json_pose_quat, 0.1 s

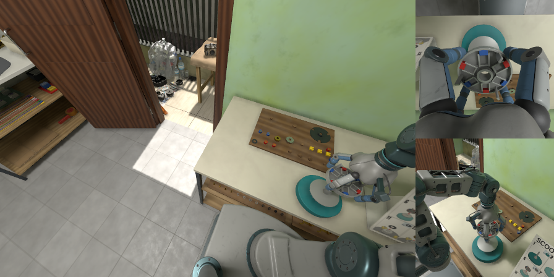R 383 -174 986, 0 0 -100, 72 69 1, 107, tips 0 -63 157, 63 0 157, 0 64 157, -63 0 157. Base. Camera 4 192 1543, 51 23 -83, 41 -91 0
{"arm": {"position": [0.383, -0.174, 0.986], "rotation": [0.001, 0.392, 0.920, 0.003], "gripper": 0.107, "thumb": [0.000, -0.063, 0.157], "index": [0.063, 0.000, 0.157], "middle": [0.000, 0.064, 0.157], "ring": [-0.063, 0.000, 0.157]}, "base": [0.000, 0.000, 0.000]}

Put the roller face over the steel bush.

{"arm": {"position": [0.377, -0.176, 0.977], "rotation": [-0.002, 0.394, 0.919, 0.002], "gripper": 0.092, "thumb": [0.000, -0.047, 0.156], "index": [0.039, 0.000, 0.155], "middle": [0.000, 0.040, 0.155], "ring": [-0.039, 0.000, 0.155]}}
